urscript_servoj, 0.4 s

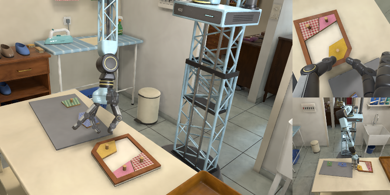R joints 13 78 23 95 0 -3 15, 741 161 94, 23 35 -91, 90 -43 7, 27, tips 0 -27 176, 30 120 162, 0 23 178, -30 117 164. Torso joints 892. Camera 1191 1011 702, -56 -71 -43, -81 59 7
servoj([0.2263, 1.3560, 0.4063, 1.6654, -0.0058, -0.0478, 0.2650])
rq_move(210)
set_thumb([0.000, -0.027, 0.176])
set_index([0.030, 0.120, 0.162])
set_middle([0.000, 0.023, 0.178])
set_ring([-0.030, 0.117, 0.164])
set_torso([0.892])

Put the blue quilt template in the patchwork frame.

servoj([0.3491, 1.3206, 0.3840, 1.7785, 0.0915, -0.1843, 0.3568])
rq_move(211)
set_index([0.030, 0.124, 0.157])
set_ring([-0.030, 0.124, 0.157])
